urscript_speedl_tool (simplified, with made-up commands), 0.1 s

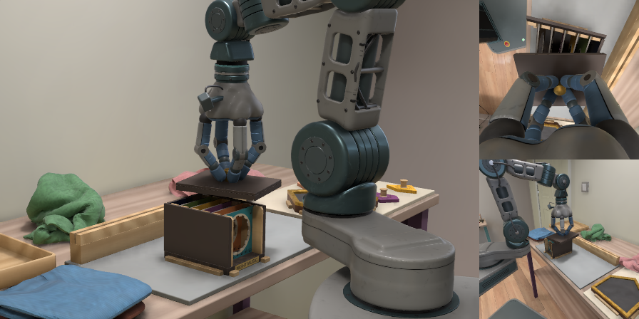R -11 311 1362, 0 100 0, -34 0 94, 14, tips 0 -15 157, 17 0 157, 0 19 158, -17 0 157. Base. Camera 1248, 0 21 98, 100 -2 0

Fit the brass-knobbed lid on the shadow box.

speedl(in_tool([0.091, -0.092, 0.001, 0.07, -0.01, 0.56]), a=5)
rq_move(255)
set_thumb([0.000, 0.000, 0.000])
set_index([0.000, 0.010, -0.005])
set_middle([0.000, 0.000, 0.000])
set_ring([0.006, 0.010, -0.006])
set_base([0.000, 0.000, 0.00])
